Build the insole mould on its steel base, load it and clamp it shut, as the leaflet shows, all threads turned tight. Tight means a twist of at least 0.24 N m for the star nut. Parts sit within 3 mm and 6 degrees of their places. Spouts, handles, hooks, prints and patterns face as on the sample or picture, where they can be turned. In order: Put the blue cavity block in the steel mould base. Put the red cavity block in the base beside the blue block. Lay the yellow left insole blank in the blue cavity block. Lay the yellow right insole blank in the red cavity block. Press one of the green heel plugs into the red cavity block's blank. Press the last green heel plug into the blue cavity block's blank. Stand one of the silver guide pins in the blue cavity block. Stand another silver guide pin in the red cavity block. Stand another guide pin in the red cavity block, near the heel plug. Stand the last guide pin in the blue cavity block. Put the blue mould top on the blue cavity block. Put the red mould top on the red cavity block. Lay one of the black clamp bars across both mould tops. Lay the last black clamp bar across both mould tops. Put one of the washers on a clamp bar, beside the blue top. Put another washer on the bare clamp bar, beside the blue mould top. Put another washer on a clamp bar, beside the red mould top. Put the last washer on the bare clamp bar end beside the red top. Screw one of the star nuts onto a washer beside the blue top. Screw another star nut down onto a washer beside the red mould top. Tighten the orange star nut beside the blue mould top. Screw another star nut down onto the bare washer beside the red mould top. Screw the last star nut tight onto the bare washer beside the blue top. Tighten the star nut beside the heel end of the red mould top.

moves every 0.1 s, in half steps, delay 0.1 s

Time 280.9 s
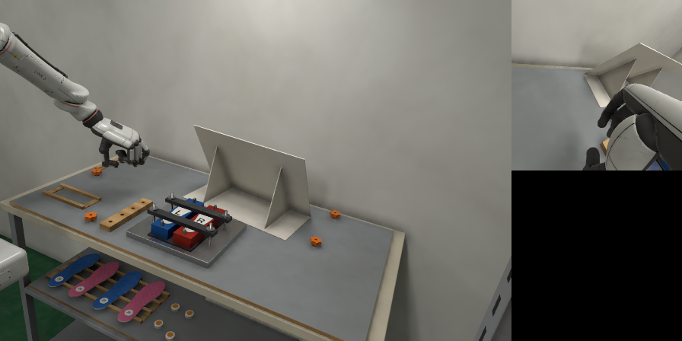C523 R400641562504600508597494522025t524534655i524599656m508562605r486557594l469555585e345525458

R415502574495502503500
R417506573496502501500
R417510573496502501500
R418518571496504501500
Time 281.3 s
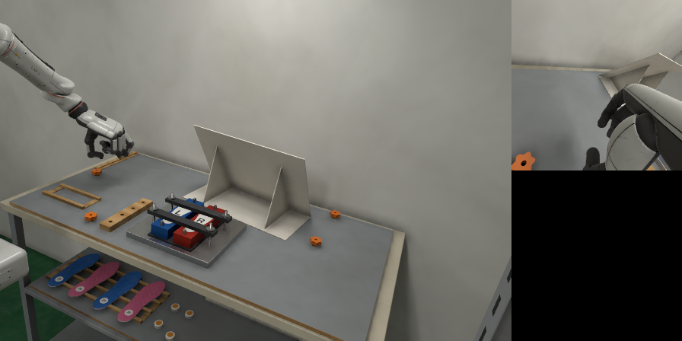C523 R384642577505600504598495520025t524534655i524599656m508562605r486557594l469555585e342530472

R423536566496504501500
R433558558496502501500
R454570540
R477568519500500502500
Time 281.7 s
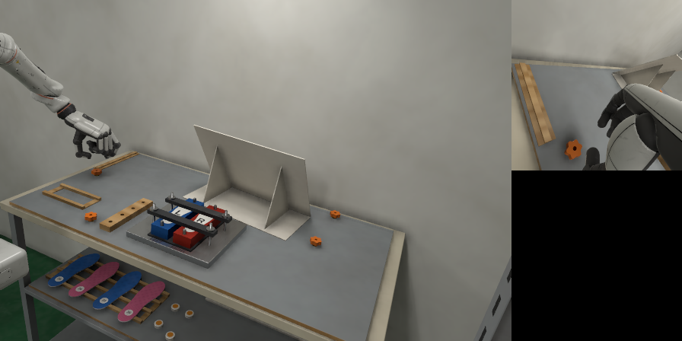C523 R369655590505600500598495518025t524534655i524599656m508562605r486557594l469555585e337539489

R495550503
R502522499
hold
hold
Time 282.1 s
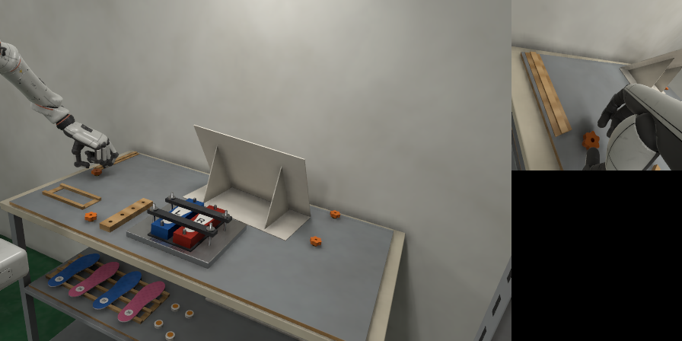C523 R369660590504600500598496518025t524534655i524599656m508562605r486557594l469555585e337542492

R503498497
hold
hold
R503498495
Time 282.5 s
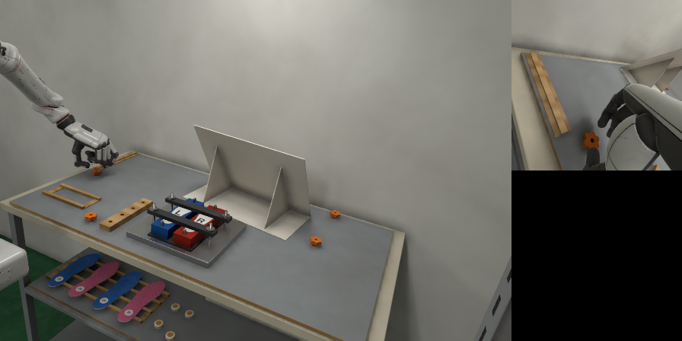C523 R369660590504600501598496518025t524534655i524599656m508562605r486557594l469555585e337542492

R505498495
hold
hold
hold
hold
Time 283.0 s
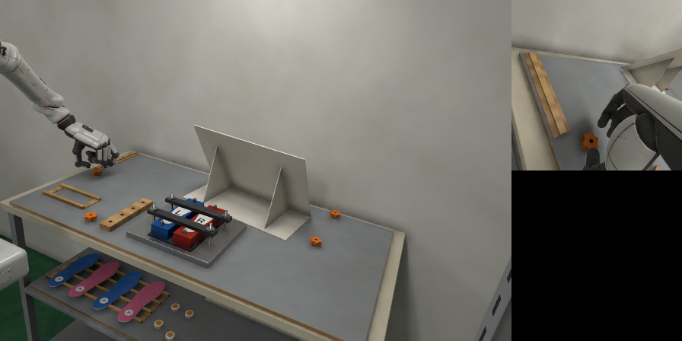C523 R370660590504600501598496518025t524534655i524599656m508562605r486557594l469555585e337542492

R499502498
R499504498
R499508498
R500508498
R501508496
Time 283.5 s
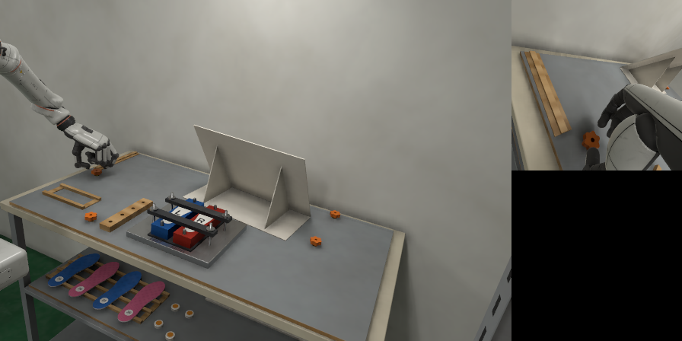C523 R369662590504600500598496518025t524534655i524599656m508562605r486557594l469555585e337542493

R501508496
R501508496
R502510499
R502510499
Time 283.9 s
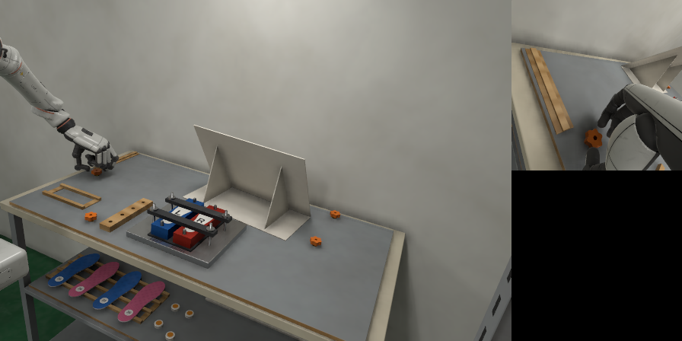C523 R369664590504600501598496518025t524534655i524599656m508562605r486557594l469555585e337543494

R500510498
R501508496
R501504496
hold
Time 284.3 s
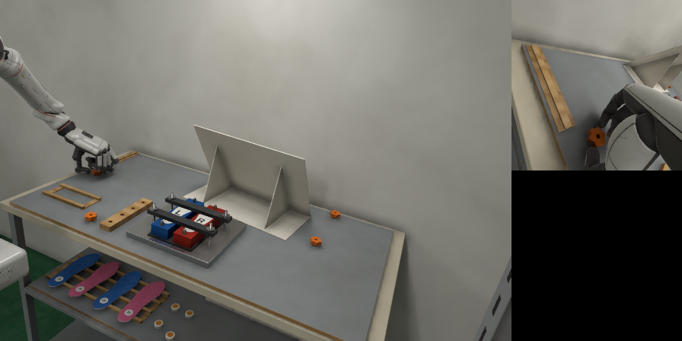C523 R369666590504600501598496518025t524534655i524599656m508562605r486557594l469555585e337544494

R500498498
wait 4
R500498498
hold
hold
Rt500505500i500496501
Rt501511500i501490501
Rt500502500i500499500
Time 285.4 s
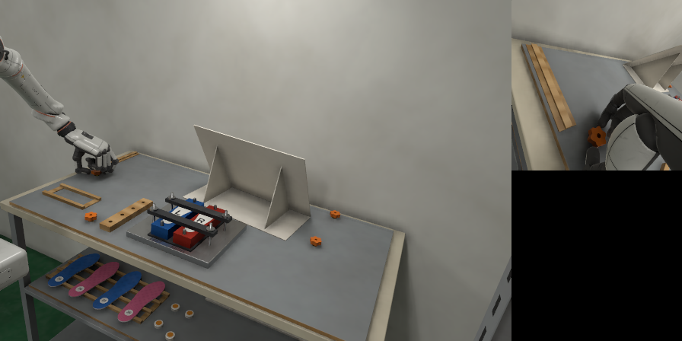C523 R369666590504600501598496518019t524539655i524595657m508562605r486557594l469555585e337544495

Rt500503499i500498498m500500498r500500498l501500498
Rt500504498i501496497m500500495r500500496l501501496
Rt501507497i501493497r500500496
Rm500500495r500500496l501501496
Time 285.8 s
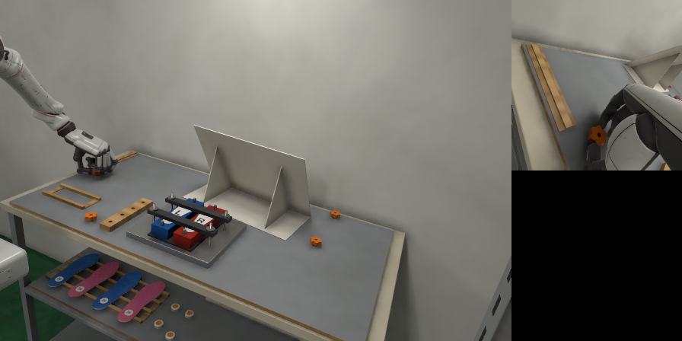C523 R369666590504600501598496518015t524542654i524594655m509562601r486557590l470556581e337544495

Rt501506498i501494498m501500496r500500496l501501497
Rm501500496r500501496l501501497
Rm500500496r500501496l500501497
Rm500500496r500501496l500501497
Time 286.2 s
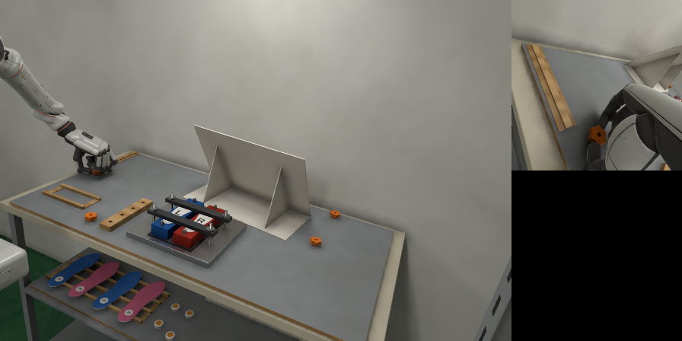C523 R369666590504600501598496518014t524542654i524594655m509562595r486558586l470558577e337544495

R503488495m500500496r500501496l500501497
R508468483m500501496r500501496l500501497
R517452463
R530452435m500502498r499502498l500501498
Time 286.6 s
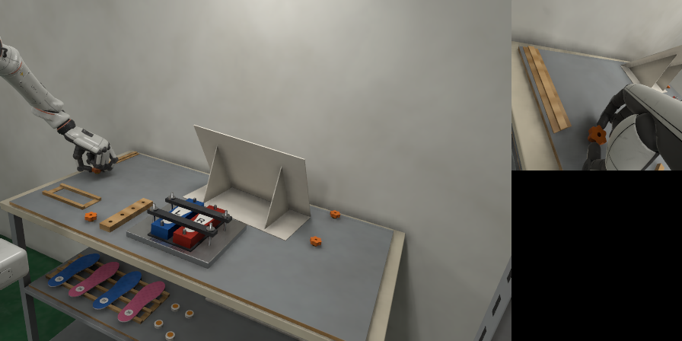C523 R371661587504600501598496518015t525542654i524594655m509563590r486559581l469559573e338540490

R541462411500502500500
R548470400
R548476400498504500500
R548480400
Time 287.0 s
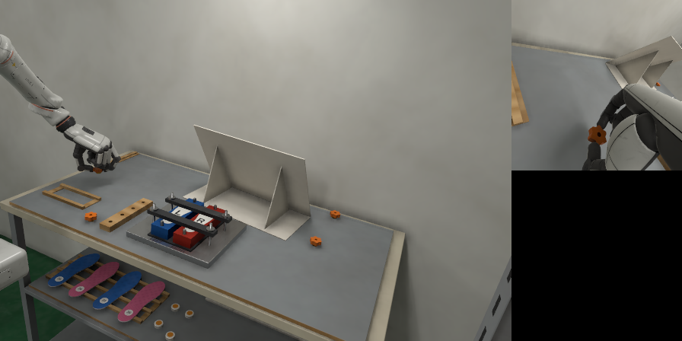C523 R380654567504600501598496517016t525542654i524594655m509564589r486560580l469560572e341530472

R550482403
R559482407500504500500
R568482413
R576482421498504500500
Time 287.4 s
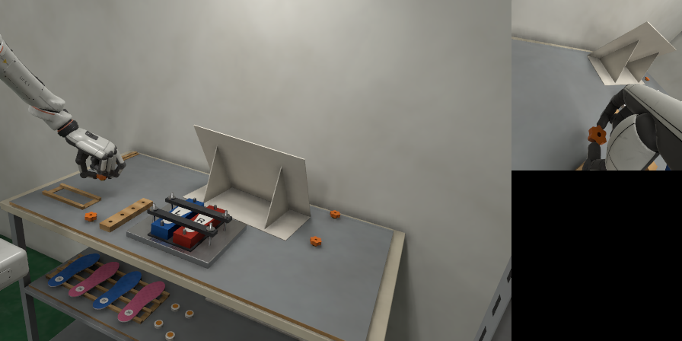C523 R392651547504600502599496515016t525542654i524594655m509564589r486560580l469560572e342525455

R585480434
R593480446
R599482455499504498500
R605482465
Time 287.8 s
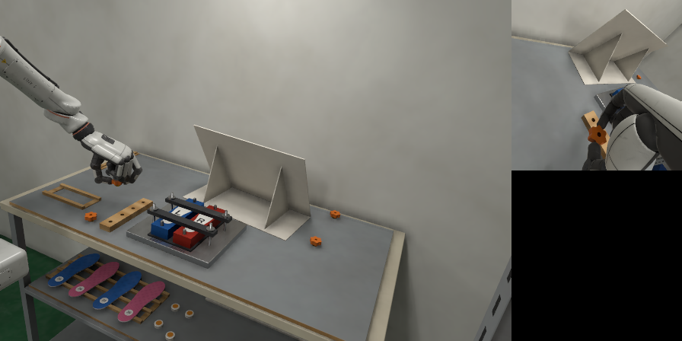C523 R411647534503600501599497514016t525542654i524594655m509564589r486560580l469560572e343524447

R609482474
R609482481500504498500
R609482482
R609482482499504496500
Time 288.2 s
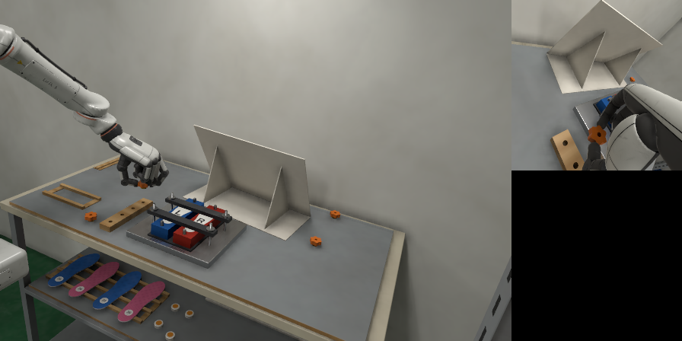C523 R434644528503600501599497512016t525542654i524594655m509564589r486560580l469560572e348524450

R600486485
R576494489501502496500
R551500493
R525500498
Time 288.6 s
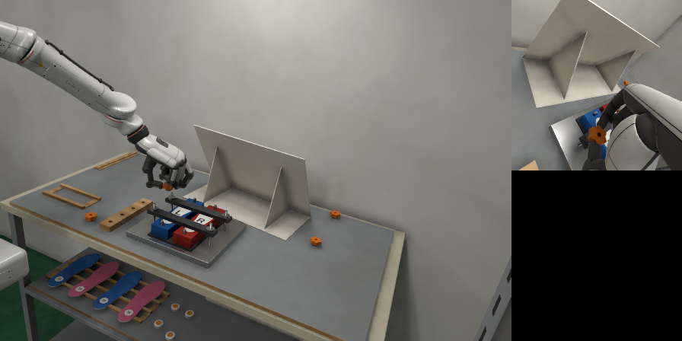C523 R451642525503600501599497511016t525542654i524594655m509564589r486560580l469560572e355526454

hold
hold
hold
hold
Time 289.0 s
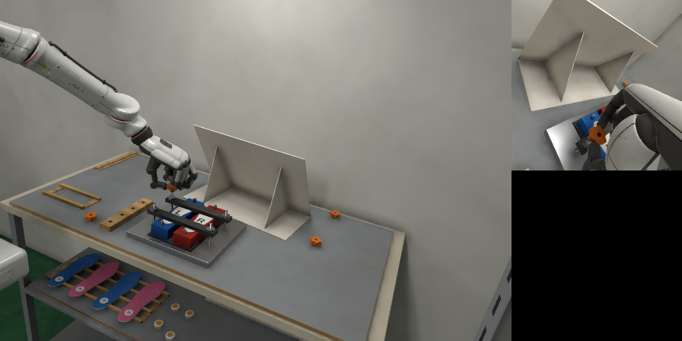C523 R452643525504600501599496510016t525542654i524594655m509564589r486560580l469560572e355526454

hold
R498500501
hold
hold
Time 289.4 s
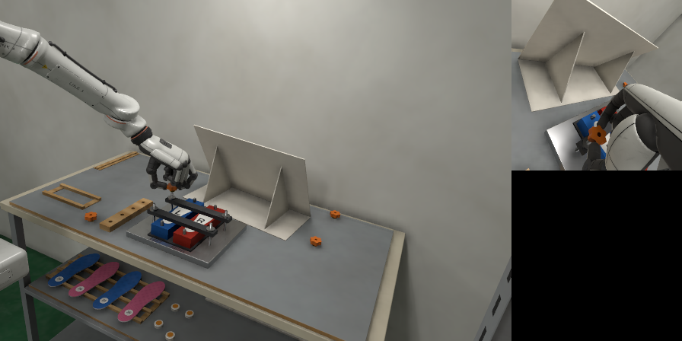C523 R452643526505600501599495510016t525542654i524594655m509564589r486560580l469560572e355526454

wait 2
R499502498
R499504498502500500500
R499506498
R499508498
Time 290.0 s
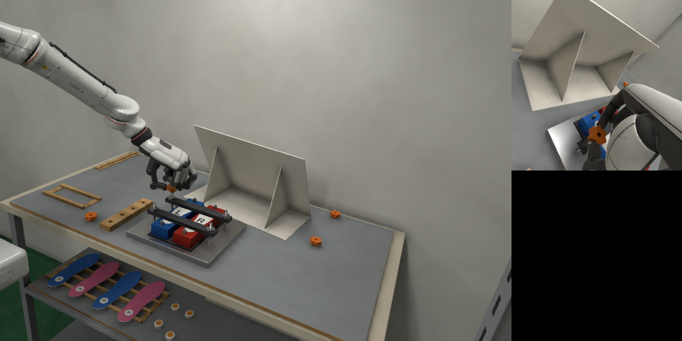C523 R452644526504600501599495510016t525542654i524594655m509564589r486560580l469560572e355526454

R499508498
R500508498
R500508498
R499508498
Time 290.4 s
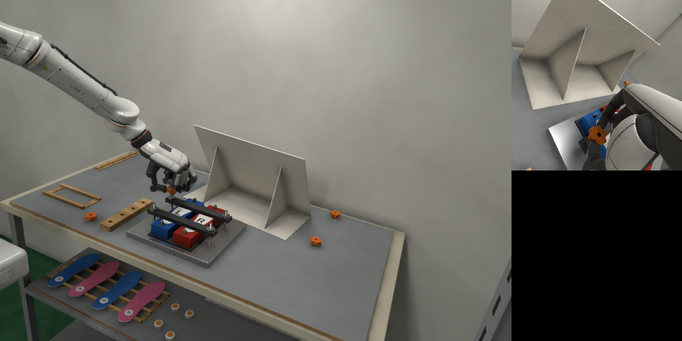C523 R452646526504600501599495510016t525542654i524594655m509564589r486560580l469560572e356526455

R499508498
R498506500
hold
R500498498
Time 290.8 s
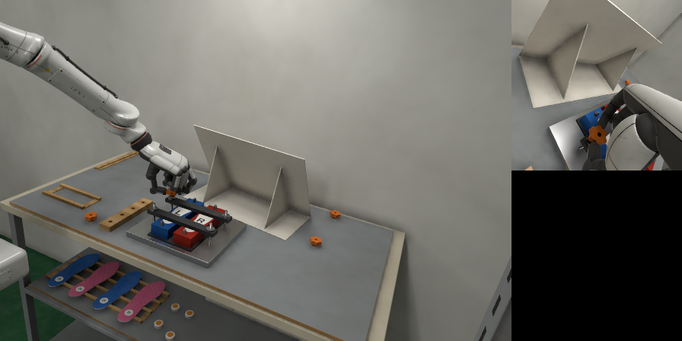C523 R452647525504600501599495510016t525542654i524593655m509564589r486560580l469560572e357527456

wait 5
R502500500498500500500t500504499r500501499
R503500507t500502500i500498500
R500498527498500501500t501500500i500501500r500499500
R495500546t501500500i500502500r500499500
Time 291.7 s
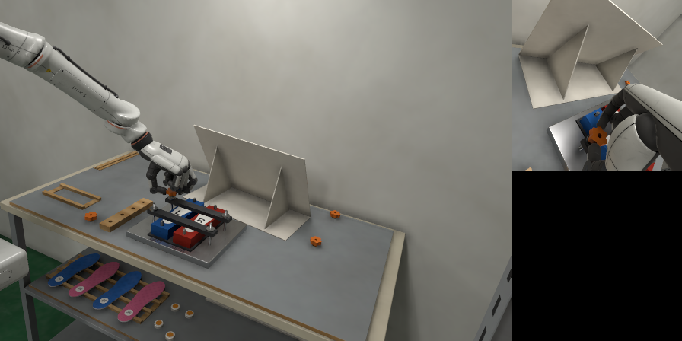C523 R452647527504600500599496510017t523540654i524593656m509564589r486560580l469560572e358527457

R481500537t501499500i500503500
R470500505t499496500m500499505r500499502l501498503
R486496472m500499508r500499505l500498505
R508496450m500500508r500499505l501497508
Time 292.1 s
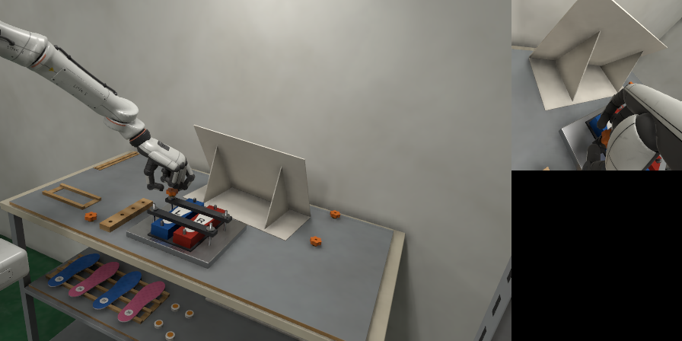C523 R449647530504600500599496510021t524538654i524596656m509563594r486559582l469558575e357527458

R503500437i499501501m500500508r500499509
R489500434500502500500m500499506r500499507l501499505
R517500461t500499500i500495499r500499504
R554500496i500495499r500500502
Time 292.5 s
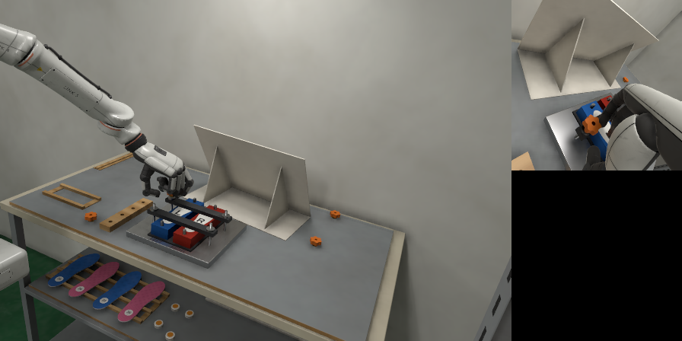C523 R450647519505600500599496510022t524537654i524597657m509562602r486557591l470556582e354526452

R543500529i500499499m500499502r500500502l500500502
R503500548
R498498561i500501500
R508498563t504504500r500500501
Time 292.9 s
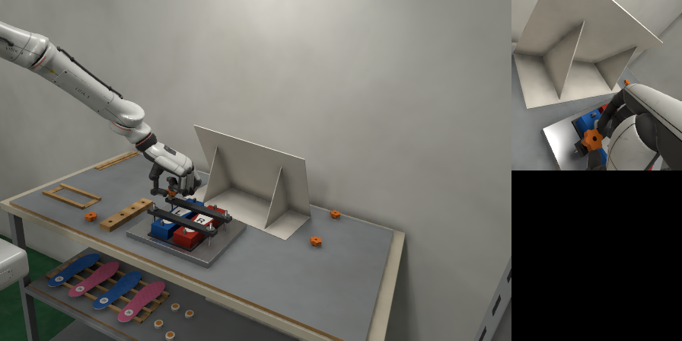C523 R455647527504600500599496510027t521531655i524596656m509561604r486557593l469556584e359528458

R483498539t504507499
R446500502t502507499
R458498468t500501500m500500501
R495498450
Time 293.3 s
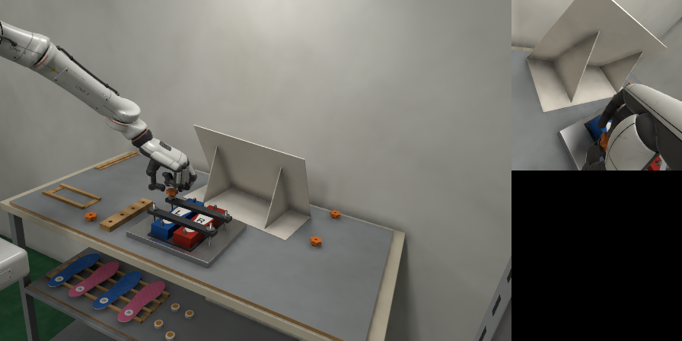C523 R449647530505600500599495510020t525538654i524597656m509561605r486557593l469556584e357527458

R502500439t499498500l501499501
R490500436
R517500461i500495499
R555500494i500495499
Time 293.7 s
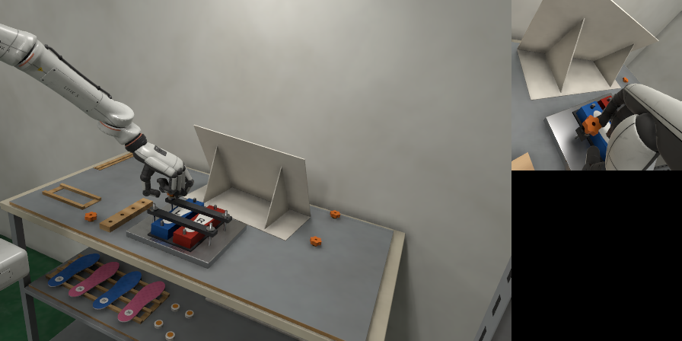C523 R451647519505600500599495510022t524536654i524597656m509561605r486557594l470555585e354526452

R541500528i500499500
R503500548
R498496561i500501500
R510498562t504504500
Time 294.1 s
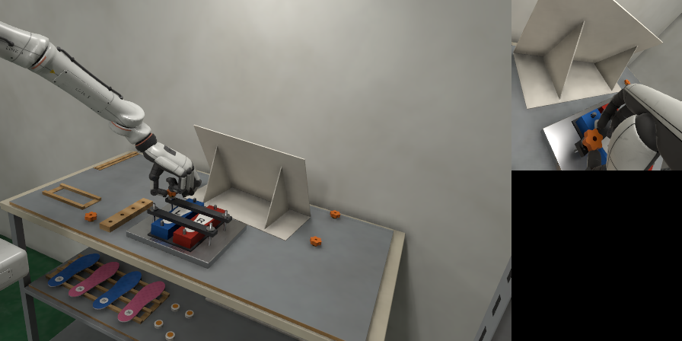C523 R455647527504600500599496510027t521531656i524596656m509561605r486557594l470555585e359528458

R483498539t504507499
R446500504t502508498
R458498470t500502499
R495498450t499499500
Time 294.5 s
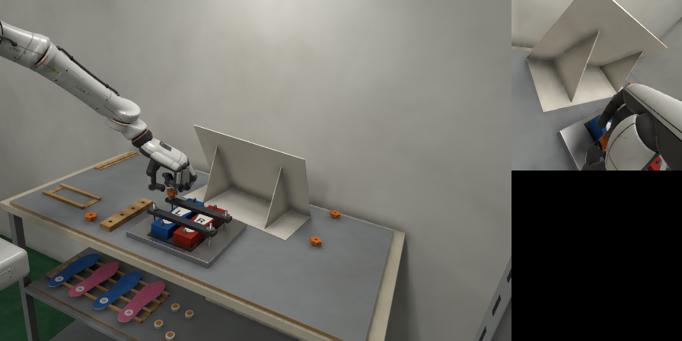C523 R449647529505600500599495510021t525538654i524599657m509561605r486557594l470555585e357527458

R500500438
R488500436
R517500461i500494499
R556500497
